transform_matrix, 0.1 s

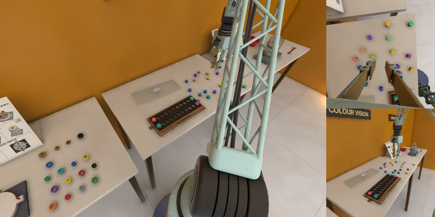R 601 -706 1004, -2 1 -100, -96 27 2, 38. Camera 43 165 1645, 53 -38 -76, -58 -81 0
matrix: -0.269 -0.963 -0.020 0.601 -0.963 0.268 0.012 -0.706 -0.006 0.023 -1.000 1.004; gripper: 0.038

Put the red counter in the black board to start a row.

matrix: -0.158 -0.987 0.001 0.655 -0.987 0.158 -0.004 -0.713 0.004 -0.001 -1.000 0.986
